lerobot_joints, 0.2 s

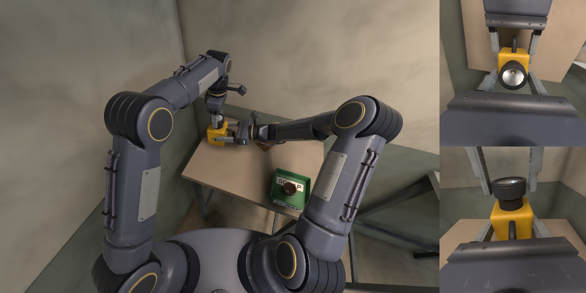R joints 9 44 5 98 76 55 39, 547 -31 883, 27 94 -21, 96 -28 0, 78. L joints -35 51 -13 54 -9 85 100, 553 -10 951, 0 1 -100, -95 31 0, 67. Torso joints 400. Base. Camera 49 -3 1407, 62 -2 -79, -3 -100 0
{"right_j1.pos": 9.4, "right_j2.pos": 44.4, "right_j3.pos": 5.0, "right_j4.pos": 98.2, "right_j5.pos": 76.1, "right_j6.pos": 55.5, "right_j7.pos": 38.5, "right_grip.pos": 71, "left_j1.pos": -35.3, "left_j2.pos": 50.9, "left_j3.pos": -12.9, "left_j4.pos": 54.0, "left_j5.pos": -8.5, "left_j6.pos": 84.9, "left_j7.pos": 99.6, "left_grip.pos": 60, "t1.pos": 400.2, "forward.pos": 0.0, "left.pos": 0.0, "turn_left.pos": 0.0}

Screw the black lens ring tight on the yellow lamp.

{"right_j1.pos": 9.3, "right_j2.pos": 44.4, "right_j3.pos": 5.0, "right_j4.pos": 98.1, "right_j5.pos": 76.1, "right_j6.pos": 55.3, "right_j7.pos": 38.6, "right_grip.pos": 60, "left_j1.pos": -37.4, "left_j2.pos": 51.4, "left_j3.pos": -18.4, "left_j4.pos": 54.0, "left_j5.pos": -4.0, "left_j6.pos": 84.6, "left_j7.pos": 124.0, "left_grip.pos": 60, "t1.pos": 400.0, "forward.pos": -0.1, "left.pos": -0.1, "turn_left.pos": 0.0}
